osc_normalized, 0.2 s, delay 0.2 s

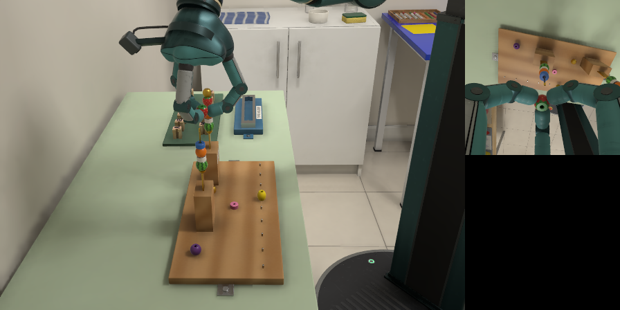R 603 -57 212, 0 0 -100, -84 -55 0, 13, tips 0 -15 135, 13 7 135, -13 7 135. Base. Camera 927 484 504, -50 -71 -49, -81 58 -3

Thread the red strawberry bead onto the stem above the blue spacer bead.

[0.000, 0.000, 0.000, 0.000, 0.000, 0.000, 1.00, 0.000, 0.000, 0.000, 0.000, 0.000, 0.000, 0.000, 0.000, 0.000, 0.000, 0.000, 0.000]
